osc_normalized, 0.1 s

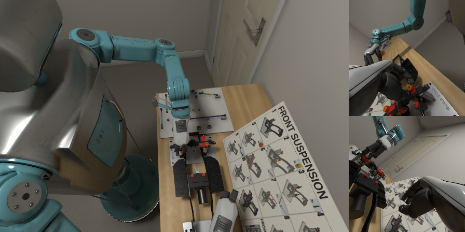R 529 -206 145, 35 44 -82, 29 78 55, 12, tips 15 33 124, 21 60 125, 4 60 125. L 385 -16 114, 1 -3 -100, -14 99 -3, 0, tips 3 -35 124, 28 -57 125, 7 -45 69. Base. Camera 405 -289 732, -6 55 -83, 100 3 -6

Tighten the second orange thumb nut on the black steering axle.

[0.000, 0.000, 0.000, 0.000, 0.000, 0.000, 0.75, 0.000, 0.000, 0.000, 0.000, 0.000, 0.000, 0.000, 0.000, 0.000, 0.000, 0.000, 0.000, 0.000, 0.000, 0.000, 0.81, 0.027, 0.007, 0.001, -0.029, -0.006, 0.000, 0.000, 0.000, 0.000, 0.000, 0.000, 0.000]
